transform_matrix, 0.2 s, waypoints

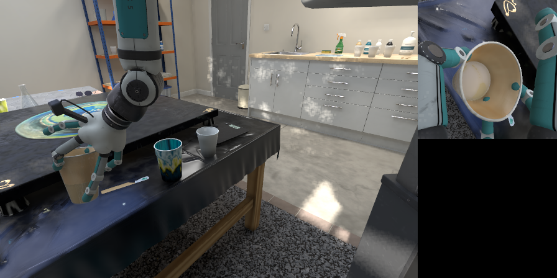R 570 -279 176, 72 -7 -69, -41 -85 -33, 81, tips 0 -48 146, 93 -30 144, 28 39 146, -28 40 146, -89 -29 145. Camera 271 168 433, -1 -90 -43, -100 2 -3
matrix: 0.567 -0.407 0.716 0.570 -0.522 -0.850 -0.069 -0.279 0.637 -0.334 -0.695 0.176; gripper: 0.081; thumb: 0.000 -0.048 0.146; index: 0.093 -0.030 0.144; middle: 0.028 0.039 0.146; ring: -0.028 0.040 0.146; little: -0.089 -0.029 0.145

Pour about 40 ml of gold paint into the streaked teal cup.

matrix: 0.523 -0.511 0.682 0.551 -0.643 -0.762 -0.077 -0.289 0.559 -0.398 -0.728 0.190; gripper: 0.066; thumb: 0.000 -0.024 0.139; index: 0.089 -0.029 0.146; middle: 0.015 0.021 0.140; ring: -0.015 0.020 0.140
